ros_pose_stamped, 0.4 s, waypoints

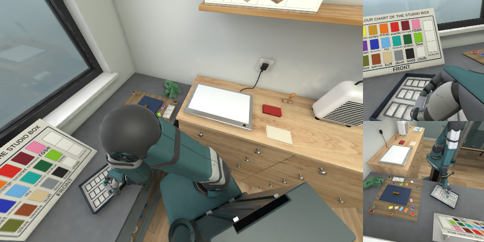R 217 443 49, -27 70 -66, 93 36 0, 14, tips 15 26 125, 15 67 125, 6 44 64. Base. Camera 7 146 710, 54 -22 -81, -37 -93 0
pose: {position: {x: 0.2165, y: 0.4431, z: 0.0489}, orientation: {x: -0.515, y: -0.753, z: -0.231, w: 0.338}}
gripper: {position: 0.0144}
thumb: {thumb_x: 0.0150, thumb_y: 0.0261, thumb_z: 0.1246}
index: {index_x: 0.0148, index_y: 0.0667, index_z: 0.1252}
middle: {middle_x: 0.0061, middle_y: 0.0443, middle_z: 0.0644}
base: {forward: 0.0000, left: 0.0000, turn_left: 0.000}

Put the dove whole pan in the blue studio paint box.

pose: {position: {x: 0.2086, y: 0.4472, z: 0.0400}, orientation: {x: -0.509, y: -0.756, z: -0.228, w: 0.342}}
gripper: {position: 0.0000}
thumb: {thumb_x: 0.0156, thumb_y: 0.0331, thumb_z: 0.1233}
index: {index_x: 0.0164, index_y: 0.0608, index_z: 0.1245}
middle: {middle_x: 0.0060, middle_y: 0.0443, middle_z: 0.0649}
